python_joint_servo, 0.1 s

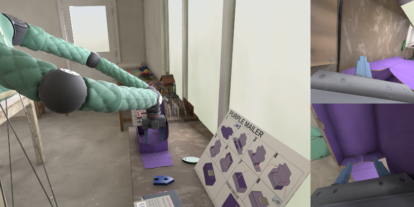R joints 69 23 -96 84 72 -74 -34, 796 -5 71, 0 0 -100, 99 14 0, 63. L joints 56 51 -84 80 103 -37 14, 849 320 34, 28 -54 -79, -4 -83 56, 0. Torso joints 867. Base. Camera 779 -999 560, 3 96 -29, 100 -4 -4
right.servo_j([1.210, 0.406, -1.678, 1.464, 1.250, -1.286, -0.587])
right.gripper.move(0.063)
left.servo_j([0.977, 0.892, -1.460, 1.402, 1.789, -0.643, 0.251])
left.gripper.move(0.000)
torso.move(0.867)
base.move(0.000, 0.000, 0.000)

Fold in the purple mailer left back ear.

right.servo_j([1.199, 0.401, -1.683, 1.450, 1.248, -1.276, -0.595])
left.servo_j([0.988, 0.864, -1.467, 1.393, 1.762, -0.640, 0.288])
base.move(0.000, 0.000, -0.001)
